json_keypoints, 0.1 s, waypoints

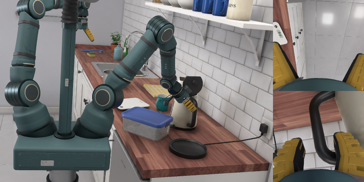R 234 -632 1068, 4 -71 -70, 100 6 0, 48. L 461 -53 1334, 0 0 -100, 0 100 0, 87. Camera -1371 -18 1624, 94 -19 -28, -17 -98 10
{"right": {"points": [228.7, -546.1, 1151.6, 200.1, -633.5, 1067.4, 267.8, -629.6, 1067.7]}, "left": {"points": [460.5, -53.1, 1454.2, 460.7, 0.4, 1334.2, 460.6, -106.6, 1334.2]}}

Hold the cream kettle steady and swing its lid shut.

{"right": {"points": [227.6, -565.1, 1131.0, 201.3, -653.2, 1047.0, 267.5, -648.3, 1047.4]}, "left": {"points": [461.8, -52.3, 1453.8, 461.9, 1.2, 1333.8, 461.9, -105.8, 1333.9]}}
